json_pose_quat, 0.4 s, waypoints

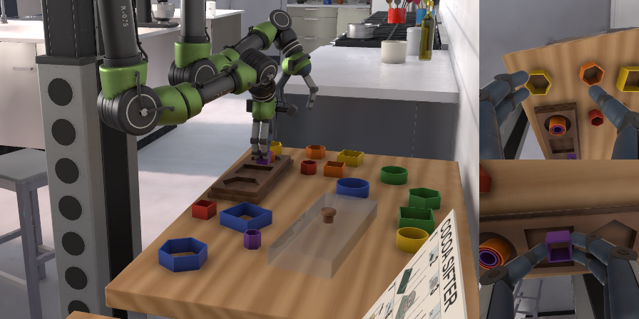R 279 153 906, 0 0 -100, -1 -100 0, 25, tips 0 -21 144, 12 21 146, -12 21 146. L 291 471 970, 0 0 -100, 96 -26 0, 74, tips 0 46 146, 12 -45 147, -12 -45 147. Base. Camera 653 -1268 1336, -28 91 -29, 96 30 0
{"right": {"position": [0.279, 0.153, 0.906], "rotation": [0.002, 1.000, -0.005, 0.001], "gripper": 0.025, "thumb": [0.000, -0.021, 0.144], "index": [0.012, 0.021, 0.146], "middle": [-0.012, 0.021, 0.146]}, "left": {"position": [0.291, 0.471, 0.970], "rotation": [0.000, 0.795, 0.607, 0.001], "gripper": 0.074, "thumb": [0.000, 0.046, 0.146], "index": [0.012, -0.045, 0.147], "middle": [-0.012, -0.045, 0.147]}, "base": [0.000, 0.000, 0.000]}

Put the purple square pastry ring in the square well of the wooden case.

{"right": {"position": [0.249, 0.168, 0.906], "rotation": [-0.002, 1.000, -0.016, -0.001], "gripper": 0.010, "thumb": [0.000, -0.007, 0.139], "index": [0.012, 0.009, 0.142], "middle": [-0.012, 0.009, 0.142]}, "left": {"rotation": [0.001, 0.795, 0.607, 0.001]}}
